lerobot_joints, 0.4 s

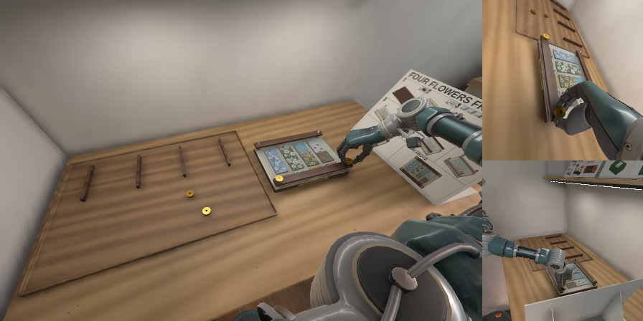R joints 83 111 -100 71 134 -70 -86, 249 -645 67, -3 0 -100, 84 55 -2, 18, tips 15 30 124, 23 63 125, 6 62 125, -10 43 56, -22 42 51. Torso joints 633. Base. Head -38 46. Camera 115 -56 555, 55 -42 -72, -61 -79 0
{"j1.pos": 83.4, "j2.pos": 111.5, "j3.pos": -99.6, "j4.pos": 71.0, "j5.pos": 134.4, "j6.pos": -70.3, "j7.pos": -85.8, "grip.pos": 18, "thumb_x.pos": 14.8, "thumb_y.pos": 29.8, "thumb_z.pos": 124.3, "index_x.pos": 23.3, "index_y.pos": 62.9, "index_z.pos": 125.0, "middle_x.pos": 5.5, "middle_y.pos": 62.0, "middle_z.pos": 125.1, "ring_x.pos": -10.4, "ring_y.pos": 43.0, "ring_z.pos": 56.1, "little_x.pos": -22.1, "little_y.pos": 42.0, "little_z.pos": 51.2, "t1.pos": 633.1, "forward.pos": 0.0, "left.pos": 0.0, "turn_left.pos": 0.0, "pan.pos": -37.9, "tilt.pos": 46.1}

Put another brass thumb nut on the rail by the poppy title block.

{"j1.pos": 69.6, "j2.pos": 122.7, "j3.pos": -95.9, "j4.pos": 93.7, "j5.pos": 121.4, "j6.pos": -33.0, "j7.pos": -33.3, "grip.pos": 3, "thumb_x.pos": 16.3, "thumb_y.pos": 43.5, "thumb_z.pos": 120.4, "index_x.pos": 22.3, "index_y.pos": 56.2, "index_z.pos": 123.0, "middle_x.pos": 5.4, "middle_y.pos": 54.6, "middle_z.pos": 122.3, "ring_x.pos": -10.7, "ring_y.pos": 42.6, "ring_z.pos": 55.6, "little_x.pos": -21.7, "little_y.pos": 41.9, "little_z.pos": 51.1, "t1.pos": 632.8, "forward.pos": -0.1, "left.pos": -0.1, "turn_left.pos": 0.0, "pan.pos": -37.9, "tilt.pos": 46.1}
